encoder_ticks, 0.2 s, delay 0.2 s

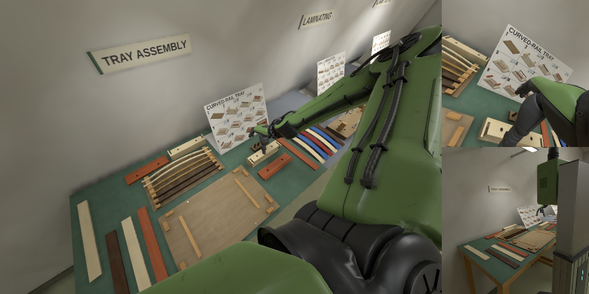R joints -53 124 111 -21 124, 478 -376 171, 0 0 -100, 100 0 0, 96, tips 15 -12 123, 23 105 124, 6 106 125, -10 40 67. Torso joints 837. Base. Head -23 52. Camera 120 -30 725, 57 -24 -78, -39 -92 0
1445,3461,3308,1813,3461,96,15,-12,123,23,105,124,6,106,125,-10,40,67,837,0,0,2048,1788,2634

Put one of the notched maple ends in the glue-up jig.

1472,3390,3214,1953,3340,66,15,7,124,24,83,125,6,87,125,-10,40,67,837,0,0,2048,1788,2634
